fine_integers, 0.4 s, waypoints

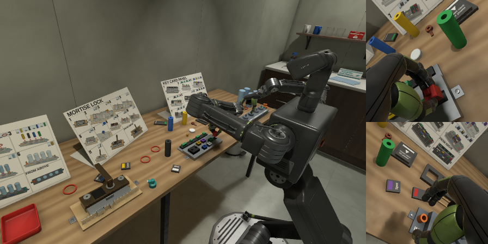R 377 -298 163, -1 1 -100, 100 0 -1, 50, tips 15 14 124, 24 80 126, 6 80 125, -10 40 66, -21 39 60. L 431 -56 66, 0 0 -100, -100 0 0, 17, tips 15 -31 123, 24 -62 125, 7 -63 124, -10 -43 56, -22 -42 51. Base. Camera -111 830 703, 59 -64 -50, -71 -70 7
37682,-29814,16277,-22113,-22183,-36,5046,1521,1428,12439,2393,7972,12571,646,7977,12518,-965,3997,6597,-2100,3939,5973,43077,-5566,6623,22193,-22201,-28,1676,1458,-3094,12335,2374,-6245,12480,694,-6295,12432,-1047,-4298,5605,-2192,-4163,5067,0,0,0

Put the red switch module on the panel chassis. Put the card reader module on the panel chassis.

37711,-29909,16250,-22240,-22100,40,5089,1538,1435,12441,2348,8035,12573,649,8034,12519,-969,3988,6596,-2073,3942,5975,43108,-5574,6511,22101,-22295,-41,234,1558,-4881,11743,2234,-5330,12193,581,-5420,12003,-1069,-4326,5595,-2116,-4069,5161,1,9,-2
